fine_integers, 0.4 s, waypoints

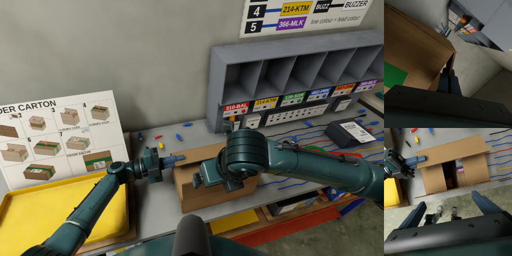R 373 -69 224, 34 9 -94, 26 -96 1, 110. L 506 37 125, 26 -97 0, 34 10 93, 3. Base. Head 0 44. Camera 111 0 658, 72 0 -70, 0 -100 0
37265,-6864,22427,-30255,-4100,-5472,10972,50619,3687,12494,14917,4818,-804,324,0,0,0,-10,7689

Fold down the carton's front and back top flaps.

36963,-6139,18188,-29881,-4118,-6531,10972,50633,3688,12520,14932,4752,-683,0,-8,19,4,-3,7687
